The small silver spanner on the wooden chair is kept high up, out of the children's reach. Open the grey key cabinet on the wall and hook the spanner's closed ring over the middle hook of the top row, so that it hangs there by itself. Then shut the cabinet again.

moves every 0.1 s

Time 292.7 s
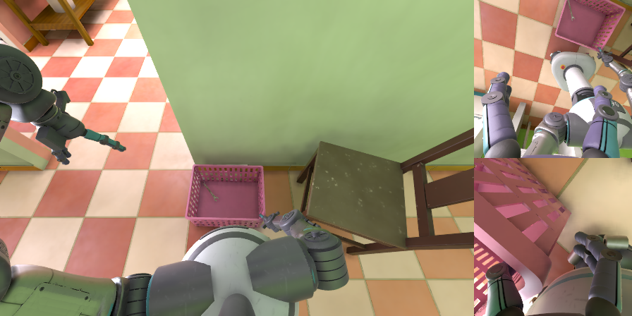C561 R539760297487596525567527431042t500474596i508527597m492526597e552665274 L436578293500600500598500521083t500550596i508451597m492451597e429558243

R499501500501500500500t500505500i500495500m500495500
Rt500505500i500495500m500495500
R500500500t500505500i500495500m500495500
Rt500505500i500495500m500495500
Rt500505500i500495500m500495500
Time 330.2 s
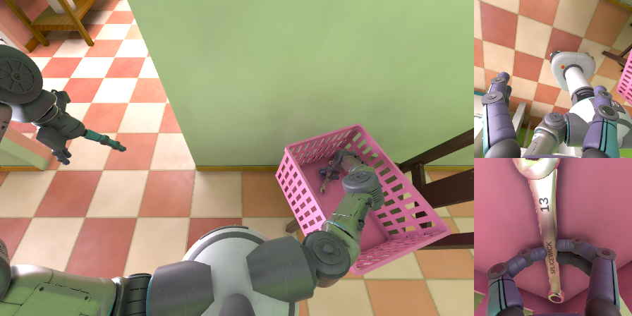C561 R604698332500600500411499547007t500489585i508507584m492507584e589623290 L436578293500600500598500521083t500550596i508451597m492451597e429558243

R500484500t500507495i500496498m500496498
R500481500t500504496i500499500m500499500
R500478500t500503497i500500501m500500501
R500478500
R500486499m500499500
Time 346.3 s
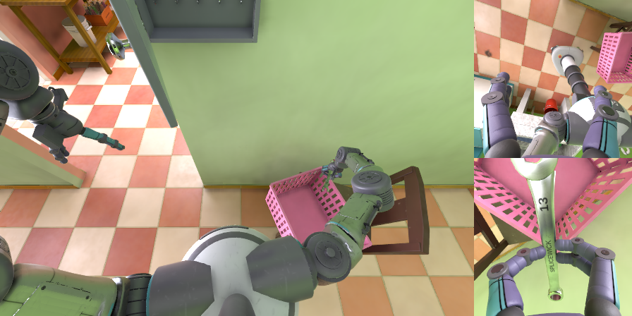C561 R604693332500600500412499547008t500487586i508507585m492507585e591619288 L436577293500600500598500521083t500550596i508451597m492451597e429558243

R500493500 L500494499e498490498
Rt500507495i500497498m500495497
Rt500505497i500498499m500497498 L500499500
hold
hold
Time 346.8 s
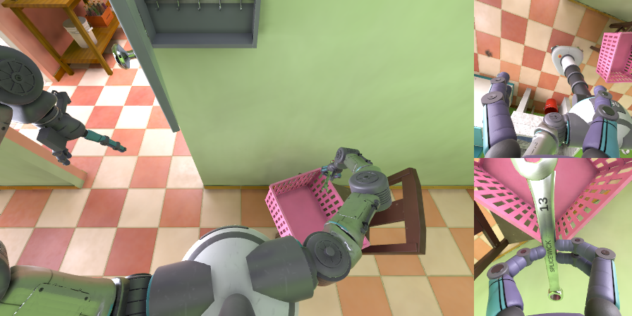C561 R604694332500600500412499547009t500487586i508507585m492507585e590620288 L436578293500600500598500521083t500550596i508451597m492451597e429558243

Rt500505496
R500500500 L500500500
R500503500e501503499 L500503500e500503500
R500506500e501507499 L500506500e500507500
R500509499e501510499 L500509499e500511500
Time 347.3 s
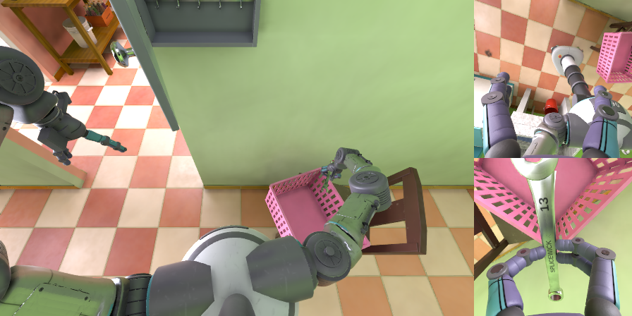C561 R604694332499600500412499547009t500488585i508507585m492507585e590620288 L436578293500600500598500521083t500550596i508451597m492451597e429558243

R500512500t500506496i500497499m500496498e501512500 L500513499e500514500
R500516500t500508495i500496498m500494497e500516500 L500516500e501517500
R500519500e500520500 L499519500e500519500
R500522500e499522501 L500522500e499521499
R500525500e498524502 L500525499e498522498
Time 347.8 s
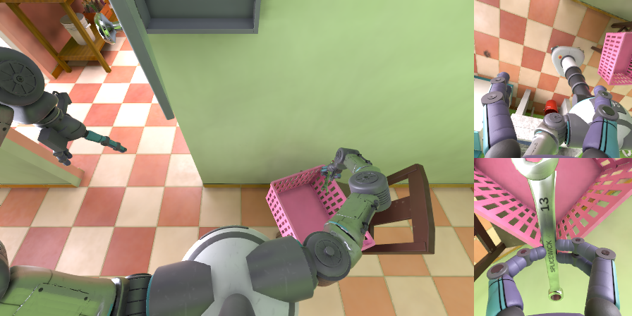C561 R604695332499600500412499547009t500488585i508508585m492507585e590620288 L436579293500600500598500521083t500550596i508451597m492451597e428558243

R500523500e499523501 L500524499e499522499
R500521500e500522500 L500522500e500522500
R500521500t500509494i500495498e500522500 L500521500e500521500
R500521500e500521500 L500521500e500521500
R500521500e500521500 L500521500e500521500
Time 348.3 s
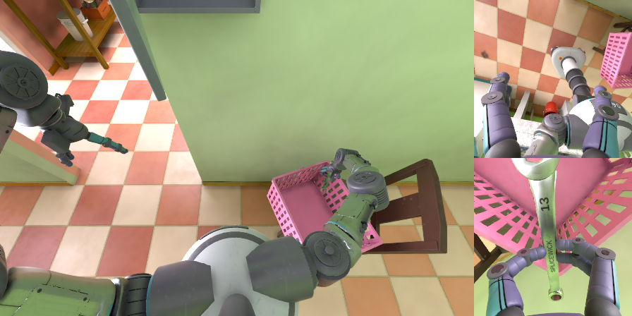C561 R604696332500600500412499547009t500488585i508508585m492508585e590621289 L436579293500600500598500521083t500550596i508451597m492451597e428559242

R500521500e500521500 L500521499e500521500
R500521500e500521500 L500521499e500521500
R500519500e501520500 L500520500e500521500
R500518500e501519499 L500519500e500520501
R500520500e500520500 L500520500e500520500
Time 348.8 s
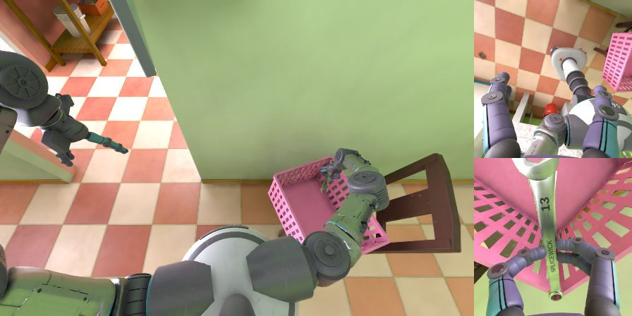C561 R604696332500600500412499547008t500488585i508508585m492508585e590621289 L436579293500600500598500521083t500550596i508451597m492451597e428559242

R500521500e500520500 L499520500e500520500
R500519500e500520500 L499519499e500520500
R500518500e501519500 L500519499e500520500
R500519500e501519500 L500519500e500520500
R500519500e500519500 L500520500e500520500
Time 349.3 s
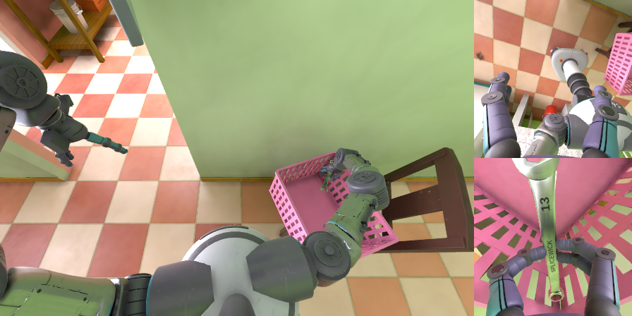C561 R604696332500600500412499547008t500488585i508508585m492508585e590621289 L436579293500600500598500521083t500550596i508451597m492451597e428559242

R500519500e501519500 L500520500e500520500
R500521500e500521500 L500521500e500521500
R500521499e500521500 L500520500e500521500
R500519500e501520499 L500519499e500520500
R500520500e500520500 L500520499e500520500
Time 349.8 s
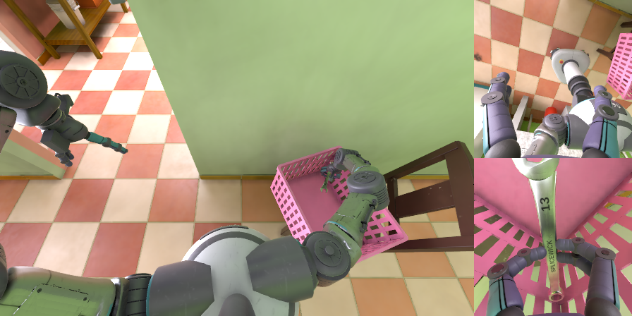C561 R604696332499600500412499547008t500488585i508508585m492508585e590621289 L436579293500600500598500521083t500550596i508451597m492451597e428559242

R500520500e500520500 L500520500e500521500
R500520500e500520500 L500521500e500521500
R500520500e500521500 L500521500e500521500
R500520500e500521500 L500521500e500521500
R500520500e500520500 L500520500e500521500
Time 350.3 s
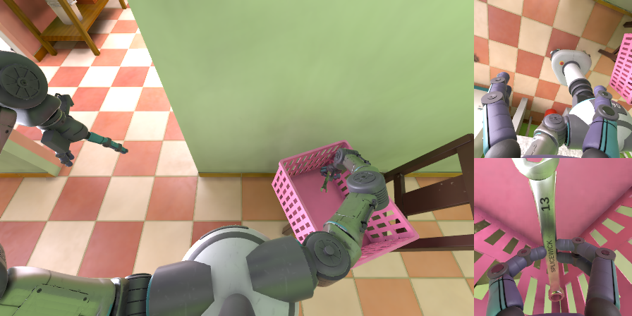C561 R604696332500600500412499547008t500488585i508508585m492508585e590621289 L436579293500600500598500521083t500550596i508451597m492451597e428559242

R500520500t500509493i500495498m500494497e501520499 L500519499e501520500
R500520500e501521499 L500520499e500521500
R500521499e500521500 L500522500e499521500
R500520500e500520500 L500521500e500520500
R500520500e500520500 L500520500e500520500
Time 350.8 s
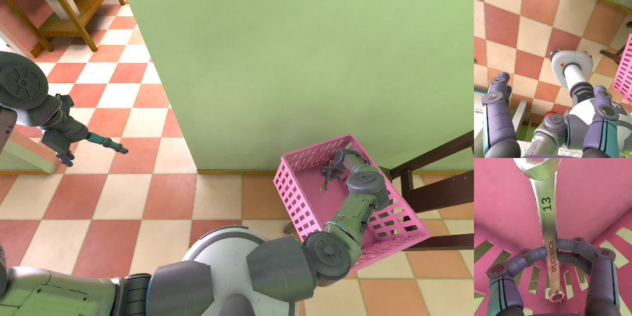C561 R604696332499600500412499547008t500489584i508508586m492508586e590621289 L436580293500600500598500521083t500550596i508451597m492451597e428559242

R500519500e500519500 L500519500e500520500
R500519500e500519500 L499519500e500520500
R500518500t500507496i500493496m500492495e501519499 L499518500e501520500
R500515500e502517498 L500516499e502520501
R500512500e503513498 L501512499e502517502
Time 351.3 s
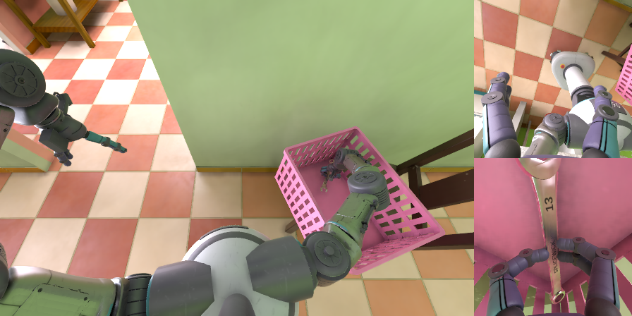C561 R604695332499600500411499547007t500491582i508509587m492509587e590620289 L436579293500600500598500521083t500550596i508451597m492451597e428558243

R500508500t500505498i500492495e502509499 L500508500e501512501
R500505500e500505500 L500505500e500506500
hold
L500501500
hold
hold
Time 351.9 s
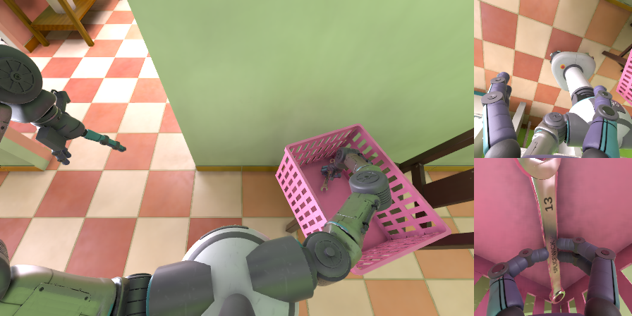C561 R604694332500600500412499547007t500490583i508509587m492508587e590620288 L436578293500600500598500521083t500550596i508451597m492451597e429558243

R500507499
R500514499t500504499i500492494m500491493
R500514500
R500510500
R499506499
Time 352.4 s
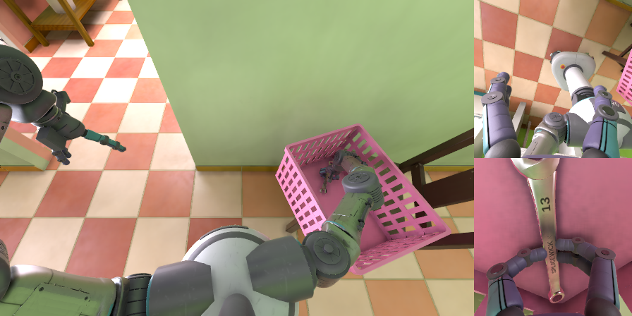C561 R605699332500600501412499547008t500488584i508507585m492507585e588624290 L436578293500600500598500521083t500550596i508451597m492451597e429558243

Rt500507497i500494497m500494496
hold
hold
R500503500t500512493i500492496m500492496
Rt500516489i500489494m500489494
Rt500517489
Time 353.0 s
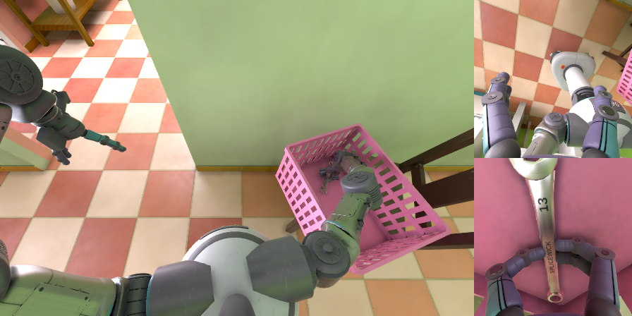C560 R605699332500600501412499547008t500488584i508507584m492507584e588624290 L436578293500600500598500521083t500550596i508451597m492451597e429558243

Rt500516489m500488493
hold
Rt500515490i500489494m500489494
Ri500490494
Rt500514491i500490495m500490495
Ri500491495
hold
Rt500513491m500491495
hold
Ri500491496m500491496
R499501500
R499498500
R499495499
R500492499
R500492500t500510493i500492495m500492495
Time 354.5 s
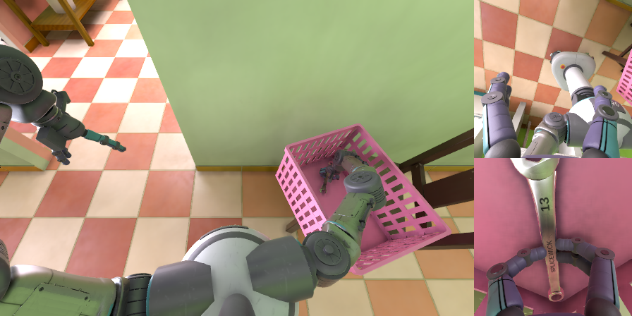C561 R604697332500600500412499547008t500488585i508508586m492508586e589622289 L436578293500600500598500521083t500550596i508451597m492451597e429558243

Rt500509494i500494496m500493496
Rt500507495i500495497m500494497
Rt500506496m500495497
Ri500496497m500496497
hold
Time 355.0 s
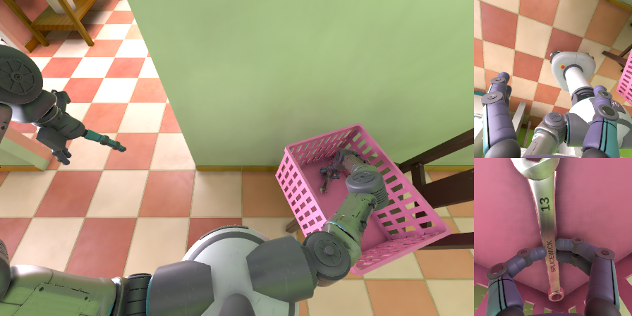C561 R604696332500600500412499547008t500488585i508508586m492508586e589621289 L436578293500600500598500521083t500550596i508451597m492451597e429558243

hold
Rt500507496i500495497m500494497
Rt500509494i500493496m500493496
hold
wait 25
R500498500 L500499500
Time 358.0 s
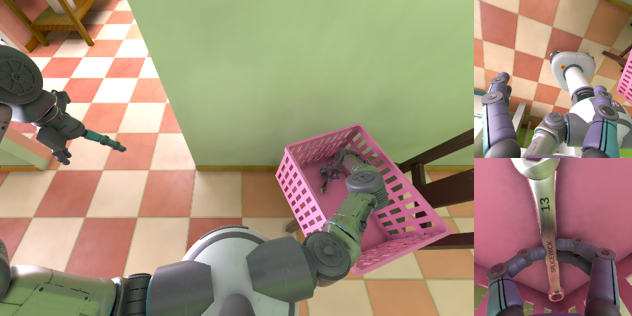C561 R604696332500600500412499547008t500488585i508508585m492508585e589621289 L436578293500600500598500521083t500550596i508451597m492451597e429558243

R500496500e501497499 L500496500e500496500
R500492500e500493499 L500491500e500491500
R500487499e500488500 L500487499e500487499
R500483499e500483500 L500484499e500483499
R500480500e500480500 L500480500e500480500
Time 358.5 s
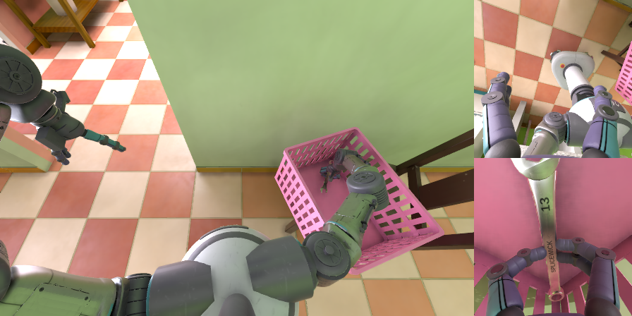C561 R604696332499600500412499547008t500488585i508508585m492508585e590622289 L436577293500600500598500521083t500550596i508451597m492451597e429559243

R500476500e501477500 L500477500e501478501
R500473500e503474498 L500473500e503478502
R500475500e502477499 L500475500e502479501
R500478500e501479500 L500478500e500479501
R500479499e500479500 L499479500e499479500
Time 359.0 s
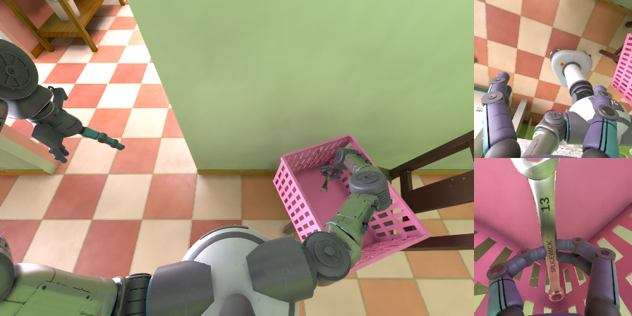C561 R604695332500600500412499547008t500488585i508508585m492508585e590622288 L436576293500600500598500521083t500550596i508451597m492451597e430559244

R500478499e500478500 L499479500e500479499
R500478500e500479500 L500479500e500479500
R500478500e500479500 L500478499e500479500
R500479500e500479500 L500479499e500479499
R500478500e500479500 L500479500e500479500
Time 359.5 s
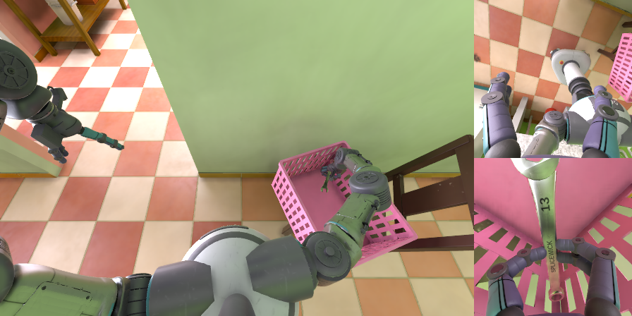C561 R604695332500600500412499547008t500488585i508508585m492508585e590621288 L436576293500600500598500521083t500550596i508451597m492451597e430559244

R500479500e499479500 L500479500e500479500
R500479500e500479500 L500479500e500479500
R500479500e500479500 L500479500e500479500
R500478499e500479500 L500478500e500479500
R500479500e500479500 L500479499e499479499
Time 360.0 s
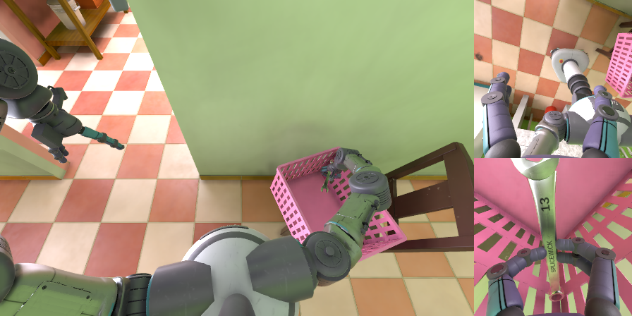C561 R604695332499600500412499547008t500488585i508508585m492508585e590621288 L436576293500600500598500521083t500550596i508451597m492451597e430559244

R500479500e500479500 L500479499e500479500
R500480500e500480500 L500480500e500480500
R500479500e500480500 L500480500e500480500
R500479500e500479500 L499480500e500480500
R500479500e500479500 L499479500e500480500
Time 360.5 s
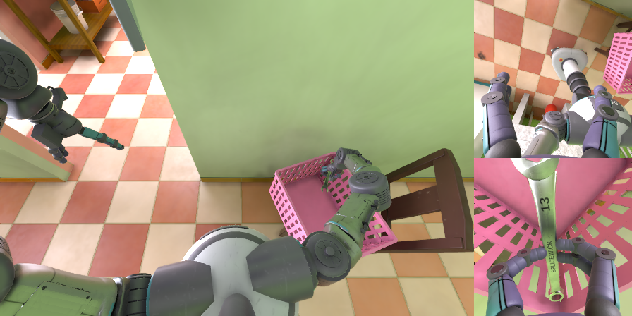C561 R604695332500600500412499547008t500488585i508508585m492508585e590621288 L436576293500600500598500521083t500550596i508451597m492451597e430559244

R499480500e500480500 L500480500e500480500
R500479500e500480500 L500480500e500480500
R500479499e500480500 L500479499e500480500
R500480499e500480500 L500480499e499480499
R500480500e499480500 L500480500e499479499
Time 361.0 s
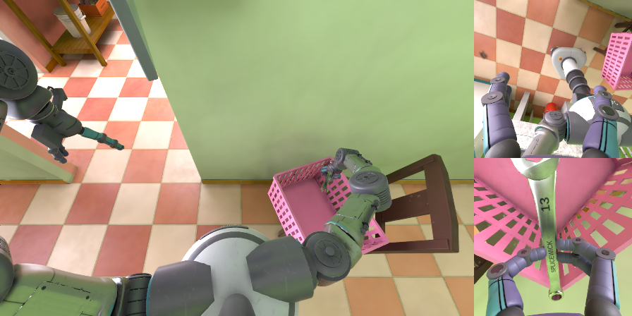C561 R604695332500600500412499547008t500488585i508508585m492508585e590621288 L436576293500600500598500521083t500550596i508451597m492451597e429559244

R500480500e499480501 L500480500e499478499
R500481500e498481501 L500482500e498479499
R500485500e498484502 L500485499e498482498
R500489500e498489501 L500490500e499487499
R500493500e500494500 L500494500e500493500
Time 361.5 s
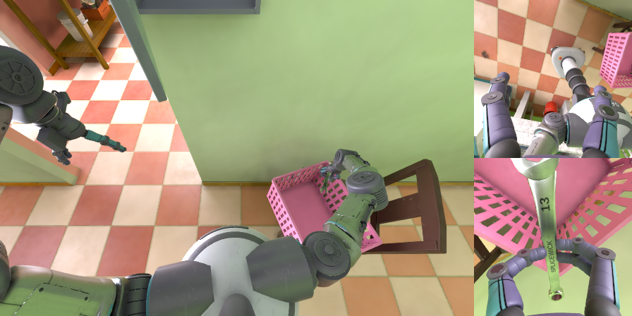C561 R604697332500600500411499547008t500488585i508508585m492508585e590622289 L436578293500600500598500521083t500550596i508451597m492451597e429559243

R500497500
hold
hold
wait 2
R500497500 L500497500
R500493500e500494500 L500493500e500494500
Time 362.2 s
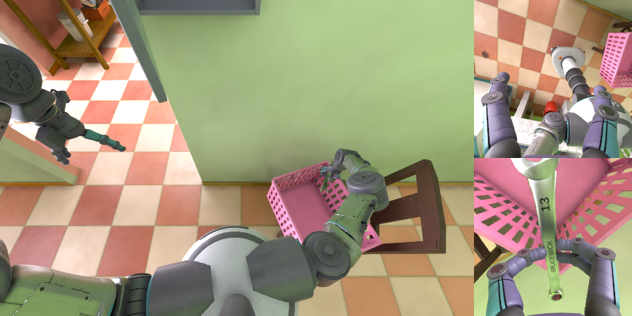C561 R604696332500600500412499547008t500488585i508508585m492508585e590622289 L436577293500600500598500521083t500550596i508451597m492451597e429558243

R500490500e499490500 L500490500e499489500
R500487500e499487501 L500487499e499486499
R500484499e500484500 L500485499e500485499
R500480500e501481500 L500481500e500482500
R500478500e501478500 L500478500e501480501
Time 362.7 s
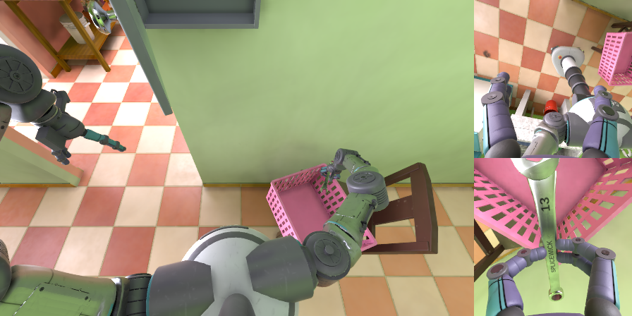C561 R604696332500600500412499547008t500488585i508508585m492508585e590623289 L436577293500600500598500521083t500550596i508451597m492451597e429559243

R500475500e502476499 L500476500e502479501
R500474500e503475498 L500474500e503479502
R500477499e502478499 L500477499e501479501
R500480499e500480500 L499480499e499480499
R499479500e500479500 L499479500e500479500
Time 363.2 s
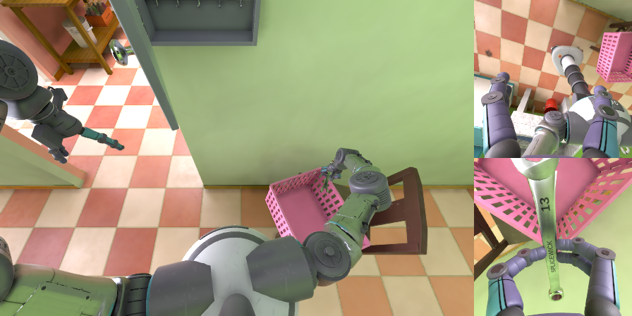C561 R604695332500600500412499547008t500488585i508508585m492508585e590621288 L436576293500600500598500521083t500550596i508451597m492451597e429559243

R499478500e500479500 L500478500e500479500
R500478500e500479500 L500479500e500479500
R501478499e500479500 L500479500e500479500
R500478500e500478500 L500478499e500479500
R500479500e500479500 L500479499e500479500
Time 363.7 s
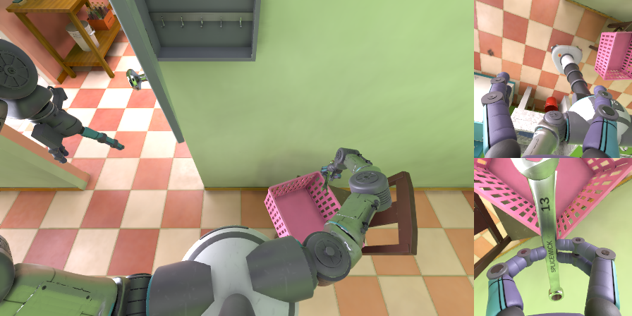C561 R604695332500600500412499547008t500488585i508508585m492508585e590621288 L436576293500600500598500521083t500550596i508451597m492451597e430559244

R500480500e500481500 L500480500e500480500
R500480500e500481500 L500481500e500480500
R500480500e500480500 L500481500e499480500
R500479500e500479500 L500478499e500479500
R500479499e500479500 L499478499e500479500
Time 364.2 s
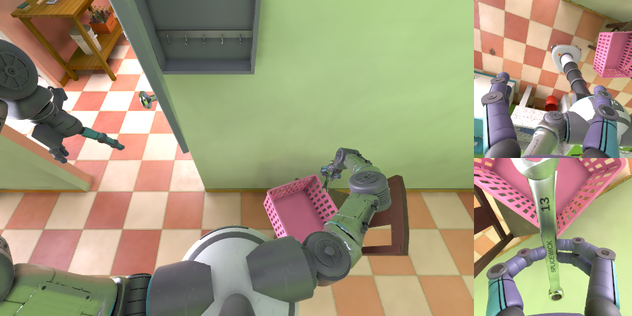C561 R604695332500600500412499547008t500488585i508508585m492508585e590622288 L436576293500600500598500521083t500550596i508451597m492451597e429559244

R500479499e500479500 L500480500e500479500
R500478500e500478500 L500479500e500479500
R500478500e500479500 L500478500e500479500
R499477500e500478500 L500477500e500479500
R500478500e500478500 L500479499e500479500
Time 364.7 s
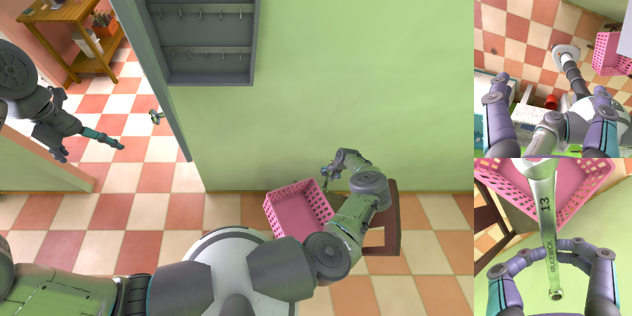C561 R604695332499600500412499547008t500488585i508508585m492508585e590621288 L436576293500600500598500521083t500550596i508451597m492451597e429559244

R500479500e500480500 L500480499e500480499
R500480500e500481500 L500480500e500480500
R500479499e500479500 L500479500e500479500
R500478500e500478500 L500478500e500479500
R500479500e500479500 L499479499e500479500
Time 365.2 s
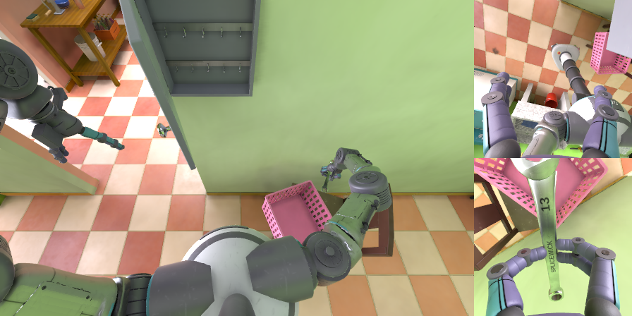C561 R604695332500600500412499547008t500488585i508508585m492508585e590621288 L436576293500600500598500521083t500550596i508451597m492451597e430559244

R500479500e500480500 L499479499e500480500
R500480499e500480500 L500480500e500480500
R500480499e500480500 L500481500e500480500
R499480500e500480500 L500481500e500480500
R500479500e500480500 L500479499e500480500
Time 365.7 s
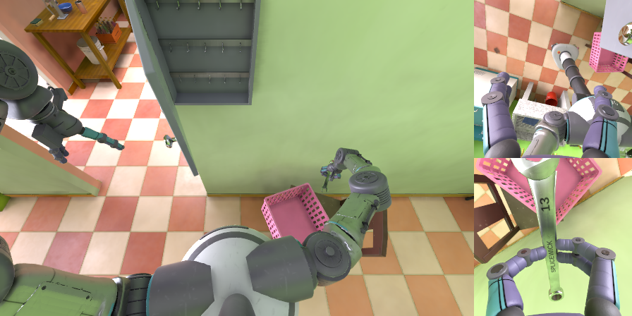C561 R604695332500600500411499547008t500488585i508508585m492508585e590621288 L436576293500600500598500521083t500550596i508451597m492451597e429559244

R500479500e500480500 L500479499e500480500
R500480500e500480500 L500480500e500480500
R500479500e500480500 L500480500e500480500
R500479500e500479500 L500479500e500480500
R500479499e500480500 L500479499e500480500
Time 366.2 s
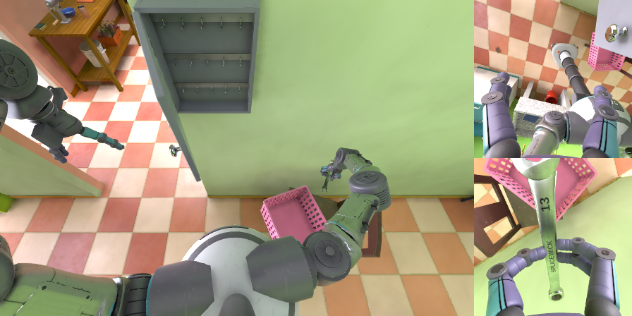C561 R604695332500600500412499547008t500488585i508508585m492508585e590621288 L436576293500600500598500521083t500550596i508451597m492451597e430559244

R500480499t500510493i500493497m500494497e500480500 L500480499e500480500
R500481500e499482500 L500482500e499480499
R500484500e497484502 L499485500e497480498
R500488500e497487502 L499488500e497484498
R499491500t500508495i500493496e499491501 L500491500e499490499
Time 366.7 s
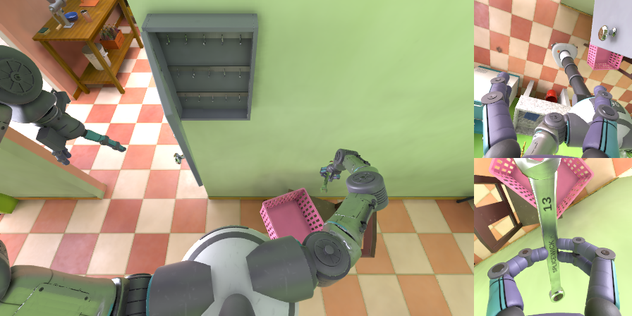C561 R604697332500600500411499547007t500490583i508509586m492508586e590622289 L436578293500600500598500521083t500550596i508451597m492451597e429559243

R499494500t500506496e500495500 L500495499e500495500
Rt500505497 L500497499
Ri500493495
hold
hold
R494494500502499500500
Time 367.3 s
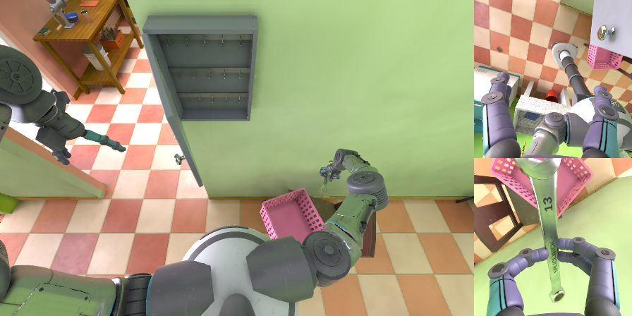C561 R604696332500600500412499547007t500490583i508509587m492509586e590622289 L436578293500600500598500521083t500550596i508451597m492451597e429558243

R487487500504498500500
R480481500506497500500
R474476501508497500500
R467471502510496500500t500504498i500492494m500492495
R462467503511495499500
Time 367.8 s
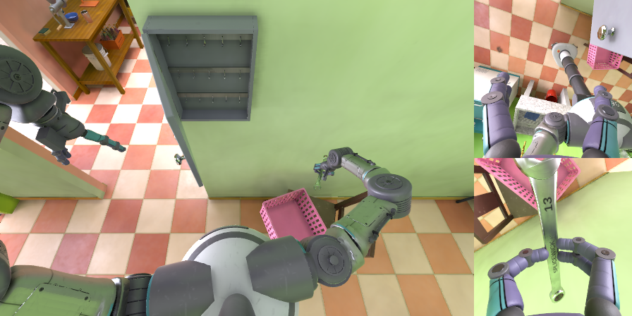C561 R592686333499599513409494541007t500490583i508508586m492508586e596612282 L436578293500600500598500521083t500550596i508451597m492451597e429558243

R460465503511494499500t500504499
R459465504512494499500t500505498
R458465505512495499500i500492494m500492494
R458465505512495499500t500506498
R458465505512495498500 L500500500
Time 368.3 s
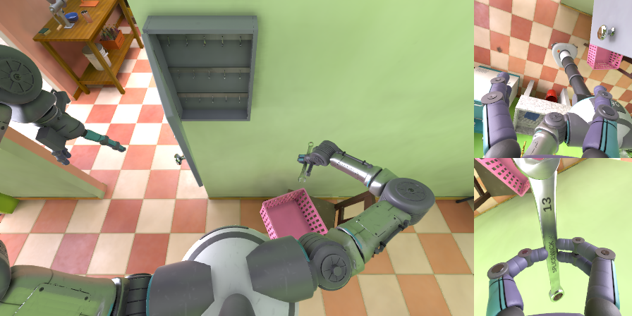C561 R570667336499594534405489530007t500490583i508508586m492508586e599608278 L436578293500600500598500521083t500550596i508451597m492451597e429558243

R459465506512495498500
R459465507512495498500e490489514
R458465508512495498500e486488518
R458465508511495498500
R459466509511495498500
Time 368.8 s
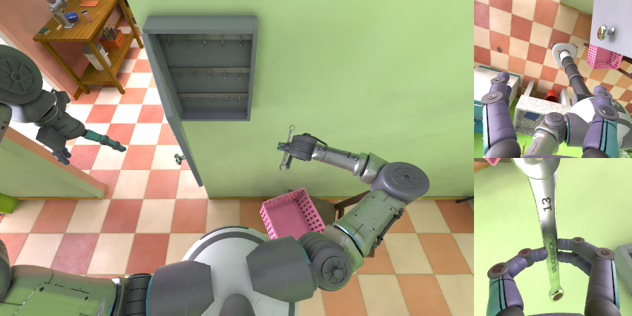C561 R548648341499584554402487518007t500490583i508508586m492508586e592601286 L436578293500600500598500521083t500550596i508451597m492451597e429558243

R459466509512495498500
R459466509512495498500
R459466510511495498500
R459466511511496498500t500505499i500491493m500491493e470483516
R459467512512496497500
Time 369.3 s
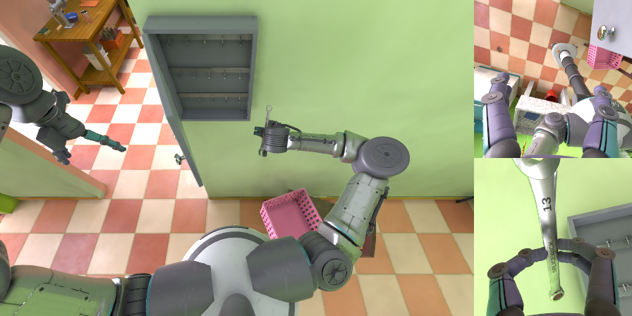C561 R525630347497571571401489507007t500490583i508508586m492508586e578590296 L436578293500600500598500521083t500550596i508451597m492451597e429558243

R459467512512496497500
R459467512512496497500t500506498
R460467513512496497500t500507497m500492494
R460467513511496497500i500493495m500493495
R461468513511496497500t500507496i500495497m500495497e464493504
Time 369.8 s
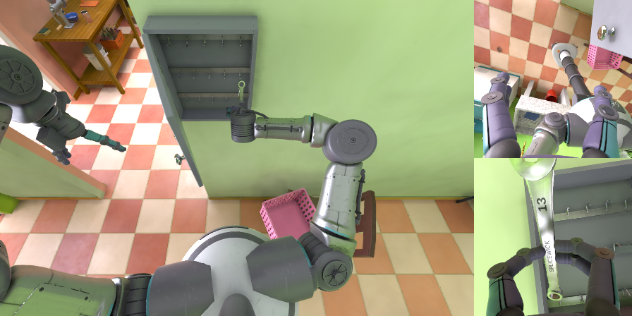C561 R503612354495554584400494498008t500487586i508506584m492506584e558582300 L436578293500600500598500521083t500550596i508451597m492451597e429558243

R465471512510497498500t500506496i500497498m500497498
R471476511509497498500
R477481509507497498500
R483486506505498498500m500497499
R491492503i500497499
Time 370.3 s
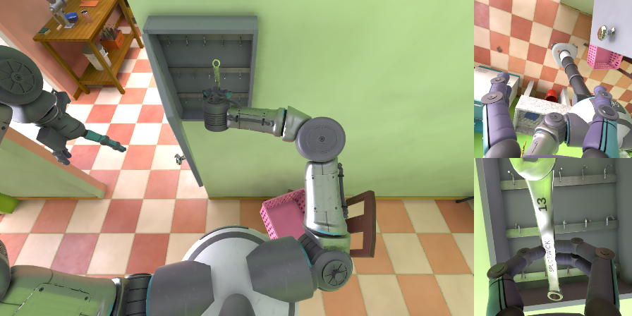C561 R489600360493541591400499492008t500487586i508507584m492507584e543580301 L436578293500600500598500521083t500550596i508451597m492451597e429558243

R497497501501500500500
R500499500
hold
Rt500506495
hold
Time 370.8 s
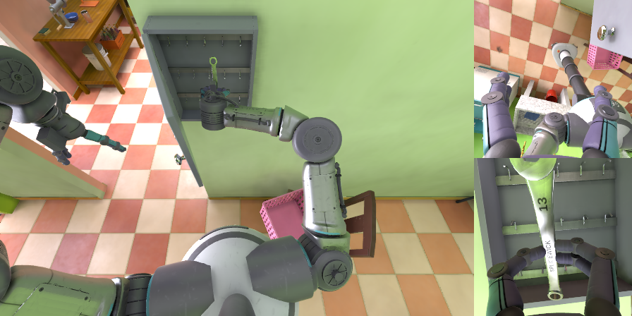C561 R488599360493541591400499492008t500487586i508507585m492507585e542580300 L436578293500600500598500521083t500550596i508451597m492451597e429558243

R498499504
R495497513500499499500
R491497520500499498500
R489496523500499498500
R490496521501499498500
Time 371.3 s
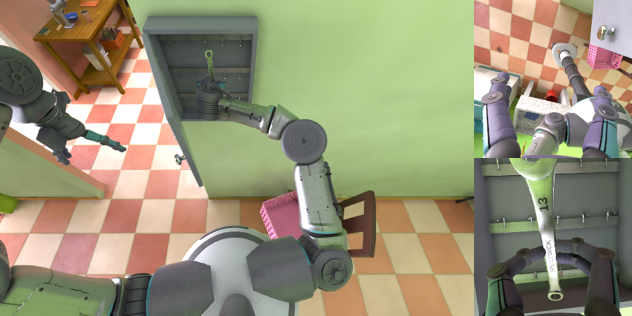C561 R484598368492541591400501491008t500487585i508507585m492507585e536582301 L436578293500600500598500521083t500550596i508451597m492451597e429558243

R492496517t500507495i500497499m500497499
R496497511500499499500
hold
R500500500i500496498m500496498
Rt500507495m500495497
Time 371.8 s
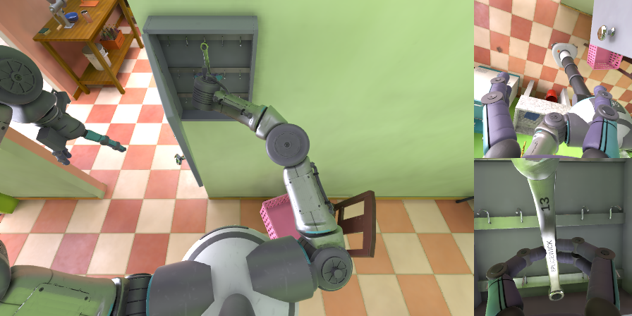C561 R482597373492541591401503490009t500488585i508508586m492508586e530585301 L436578293500600500598500521083t500550596i508451597m492451597e429558243

hold
R499499501500500501500
R498500503500500502500
R498501503500500503500
R498501503499500503500t500507495i500495496
